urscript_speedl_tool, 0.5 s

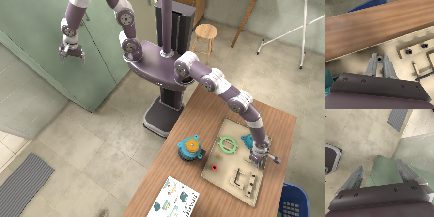R -557 650 639, -41 90 -13, -90 -42 -11, 94. L 557 982 98, 26 86 -43, -86 0 -52, 20. Base. Camera 1004, -3 89 45, 100 3 0

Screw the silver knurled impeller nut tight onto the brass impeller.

speedl(in_tool([0.000, 0.000, 0.000, 0.00, 0.00, 0.00]), a=5) # right
rq_move(0) # right
speedl(in_tool([0.021, 0.002, -0.039, 0.00, 0.00, 0.00]), a=5) # left
rq_move(254) # left
set_base([0.000, 0.000, 0.000])
